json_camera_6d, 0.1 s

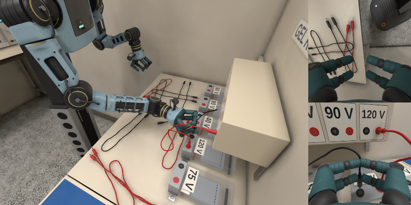R 173 96 593, 81 38 -46, -59 52 -62, 0, tips 19 -4 107, 19 6 107, -19 10 106, -19 -10 107. L -71 -198 964, 22 83 52, -81 -14 57, 24, tips 19 20 109, 19 -20 109, -19 -20 109, -19 21 109. Base. Camera 580, -2 -78 -63
{"right": {"position": [0.173, 0.096, 0.593], "rotation": [-0.006, -0.768, -0.641, -0.592, 0.519, -0.616], "gripper": 0.000, "thumb": [0.019, -0.004, 0.107], "index": [0.019, 0.006, 0.107], "middle": [-0.019, 0.010, 0.106], "ring": [-0.019, -0.010, 0.107]}, "left": {"position": [-0.071, -0.198, 0.964], "rotation": [-0.546, 0.546, -0.636, -0.807, -0.139, 0.573], "gripper": 0.024, "thumb": [0.019, 0.020, 0.109], "index": [0.019, -0.020, 0.109], "middle": [-0.019, -0.020, 0.109], "ring": [-0.019, 0.021, 0.109]}, "base": [0.000, 0.000, 0.000]}

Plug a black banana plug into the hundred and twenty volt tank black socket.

{"right": {"position": [0.172, 0.108, 0.602], "rotation": [0.008, -0.753, -0.658, -0.592, 0.526, -0.610], "gripper": 0.001, "thumb": [0.019, 0.010, 0.093], "index": [0.019, -0.015, 0.084], "middle": [-0.019, -0.011, 0.085], "ring": [-0.019, 0.012, 0.085]}, "left": {"position": [-0.071, -0.198, 0.964], "rotation": [-0.546, 0.546, -0.636, -0.807, -0.140, 0.573], "gripper": 0.024, "thumb": [0.019, 0.020, 0.109], "index": [0.019, -0.020, 0.109], "middle": [-0.019, -0.020, 0.109], "ring": [-0.019, 0.020, 0.109]}, "base": [0.000, 0.000, 0.001]}
